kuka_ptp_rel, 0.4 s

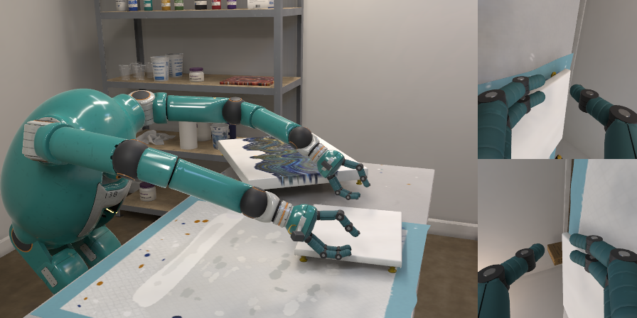R joints 115 41 -111 46 18 -13 -73, 890 -169 876, 92 17 -35, -34 -5 -94, 30, tips 0 -24 145, 12 23 147, -12 23 146. L joints 107 49 -80 57 57 -35 -127, 852 205 868, 81 -8 -58, 58 5 81, 30, tips 0 24 146, 12 -23 147, -12 -23 147. Torso joints 365. Camera 1076 -1248 1404, -37 88 -29, 92 38 -2

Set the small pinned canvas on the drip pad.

R: PTP_REL {A1 -5.02, A2 -1.20, A3 6.29, A4 -1.62, A5 -7.32, A6 -0.92, A7 1.74}
R: GRIP(30.5)
L: PTP_REL {A1 -2.34, A2 -1.22, A3 -0.07, A4 -0.65, A5 -3.32, A6 1.75, A7 2.69}
L: GRIP(29.4)
